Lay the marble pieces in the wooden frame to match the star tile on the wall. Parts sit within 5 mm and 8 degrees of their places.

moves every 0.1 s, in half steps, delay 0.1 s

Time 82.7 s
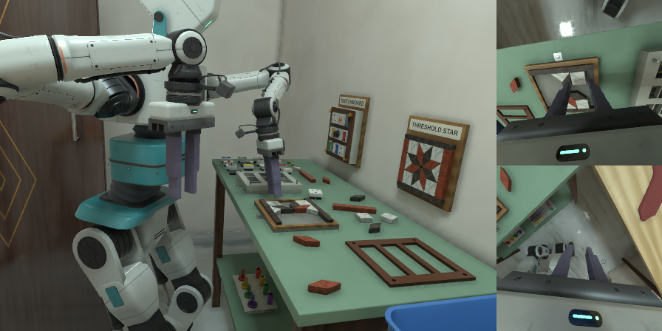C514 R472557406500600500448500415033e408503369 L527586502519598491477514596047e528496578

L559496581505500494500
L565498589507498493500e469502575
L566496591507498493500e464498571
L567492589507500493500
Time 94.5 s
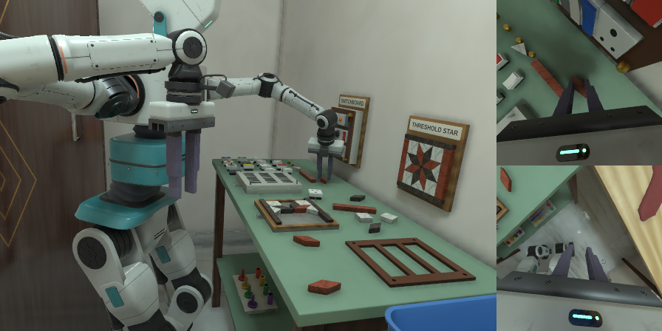C514 R472557406500600500448500415033e408504369 L584594584515592536593500462026e519506604

L498454497
L489450484501498502500
L477454467501494502500
L464470445500490500500
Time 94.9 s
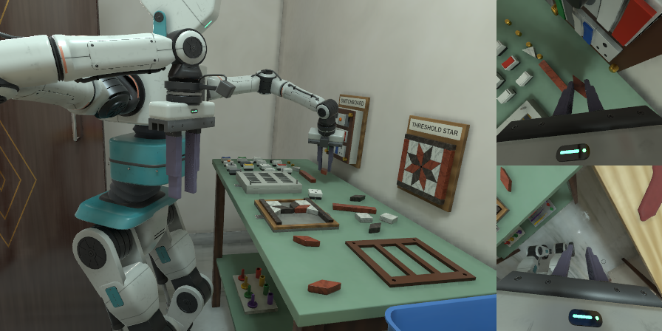C514 R472557406500600500448500415033e408504369 L582584582514592536593500463026e517502605

L451488427500486500500e515484472
L439494413500484500500e521484461
L432494403501482502500e522486455
L430496400501482502500e525490446
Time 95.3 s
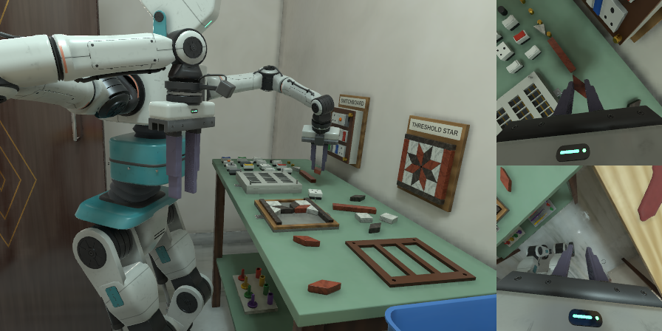C514 R472557406500600500448500415033e408503369 L570580565511592538596499473026e520499600

L430500400498482501500e526494440
L430500400498482501500e524494437
L431500402498482501500e524498427
L431500402498482501500e521498422
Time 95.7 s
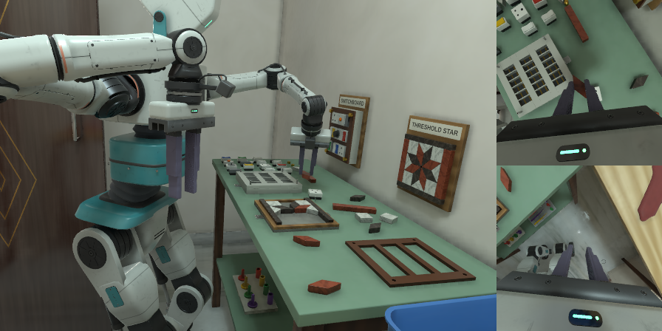C514 R472557406500600500448500415033e408503369 L555580543506592539599500487026e526497586

L431500402498482501500
L435500404498482501500
L439502413500484500500
L451502430500486500500
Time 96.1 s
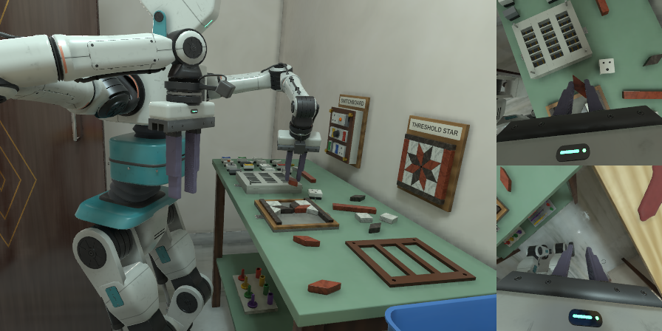C514 R472557406500600500448500415033e408503369 L540580521500592539600500500026e530497568

L462504446498490501500e500502451
L476530466498494501500e501512463
L489552481
L495540493
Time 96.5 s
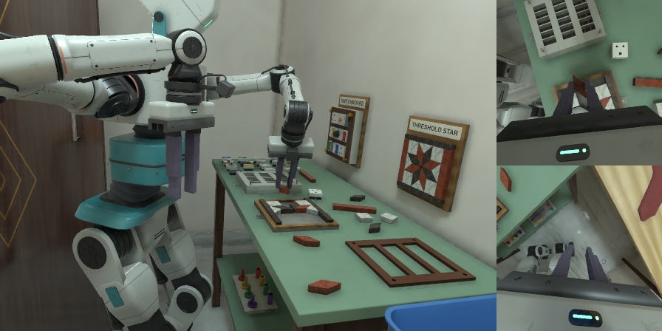C514 R472557406500600500448500415033e408503369 L533585511497592540600500507026e530499556

hold
hold
L500500500500498500500
hold
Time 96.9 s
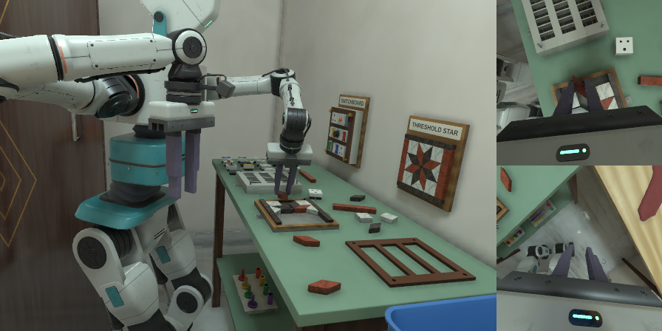C514 R472557406500600500448500415033e408503369 L532588510497592539600500507026e531502555

hold
hold
L501510502
L503520498500498500500
L504516488500496500500
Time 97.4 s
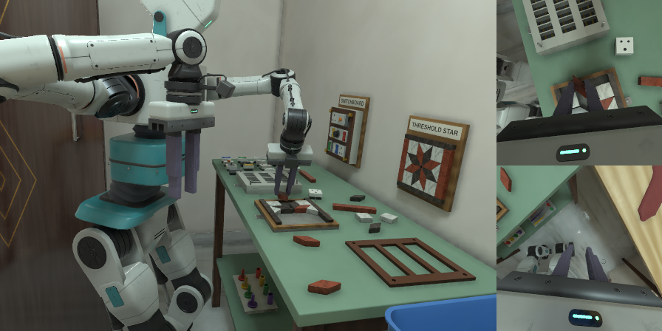C514 R472557406500600500448500415033e408503369 L532589510497592539600500508026e531503555

L504504478500494500500
L504498471500486500500
L503500469499478498500
L504502468499480498500
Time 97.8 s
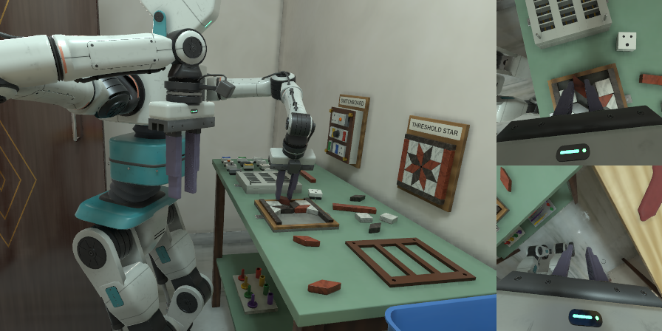C514 R472557406500600500448500415033e408503369 L533591506494592539599500514026e531505550

L507504468500490500500
L503504476500496500500
L501504487500498500510
L502502496500500500507
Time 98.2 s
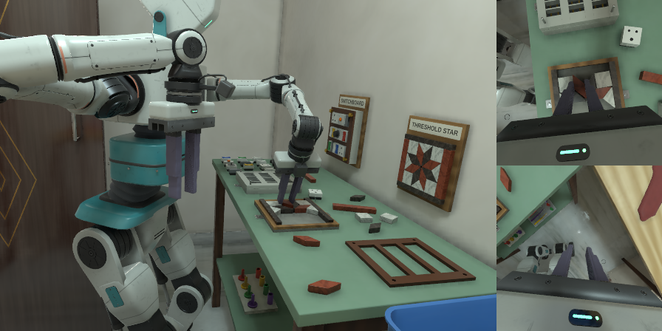C514 R472557406500600500448500415033e408503369 L534591499491592538597500524026e530507545

hold
hold
hold
hold
